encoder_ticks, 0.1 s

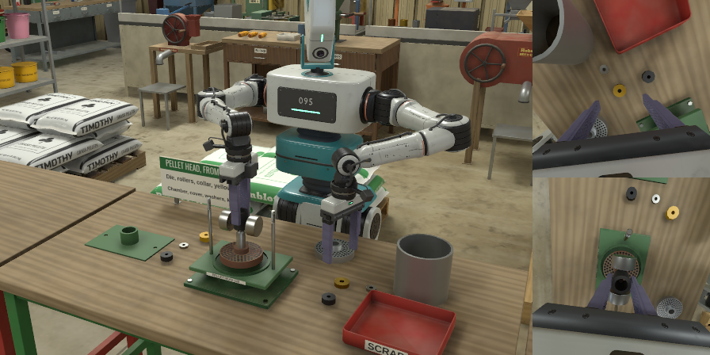R joints 95 -2 -88 50 92 -94 -41, 559 12 197, 0 0 -100, -100 -5 0, 40. L joints 94 54 -103 105 90 -79 -55, 450 260 105, 0 -1 -100, 96 -27 0, 99. Torso joints 383. Base. Camera 1768 793 879, -80 -47 -37, -50 87 -1
3125,2028,1045,2617,3100,976,1580,40,3119,2661,873,3247,3070,1145,1426,99,383,0,0,2048

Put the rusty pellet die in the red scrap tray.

3165,2019,1078,2595,3106,927,1571,30,3175,2632,905,3237,3126,1077,1468,128,383,0,0,2048
